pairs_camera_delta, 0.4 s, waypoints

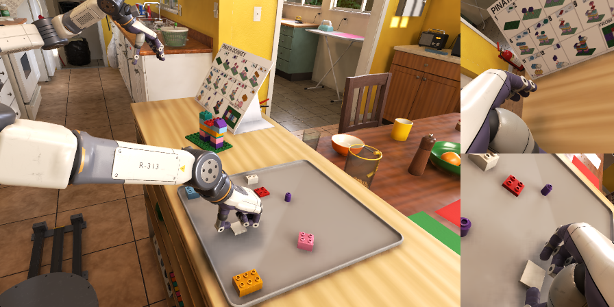R 18 168 674, -4 87 50, 89 -19 41, 23, tips 16 20 106, 17 73 107, 6 44 74, -10 40 66, -21 39 59. L -302 -348 1075, -4 87 50, -69 33 -64, 96, tips 15 12 123, 21 -106 124, 4 -106 125, -13 -107 122, -28 -104 102. Camera 495, 4 -87 -50

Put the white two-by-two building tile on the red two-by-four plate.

R: position x=-1 y=+13 z=+7 rotation rx=+0.0 ry=+0.0 rz=+0.0 grip=+1 thumb thumb_x=+1 thumb_y=-1 thumb_z=+0 index index_x=+0 index_y=+1 index_z=+1 middle middle_x=+0 middle_y=+0 middle_z=+0 ring ring_x=+0 ring_y=+0 ring_z=+1 little little_x=+0 little_y=+0 little_z=+0 | L: position x=+0 y=+0 z=+0
